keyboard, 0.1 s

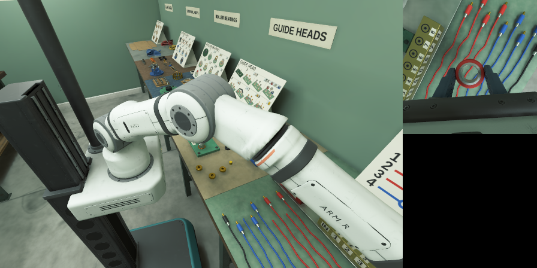R 328 508 39, 29 94 -20, -56 0 -83, 49. Base. Camera 637, -4 59 80, 100 6 0

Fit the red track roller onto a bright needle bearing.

> a9 w24 q1 x11
